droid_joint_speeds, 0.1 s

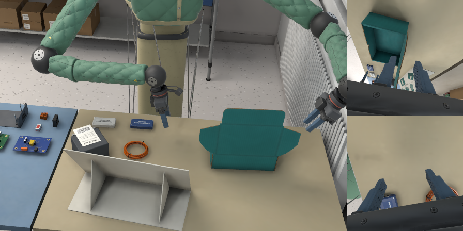R joints 43 37 -67 117 51 -83 -14, 627 -33 953, 11 23 -97, 99 -13 9, 76. L joints 57 53 -51 74 99 -92 -80, 865 469 1107, -8 -50 -86, 99 -11 -3, 34. Torso joints 886. Base. Camera 2065 -177 2147, -77 9 -63, 9 100 4

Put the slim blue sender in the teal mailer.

[-0.19, 0.40, 0.06, 0.26, 0.11, 0.14, -0.05, 0.31, 0.00, 0.00, 0.00, 0.00, 0.00, 0.00, 0.00, 0.69, -0.001, 0.002, -0.001, -0.01]
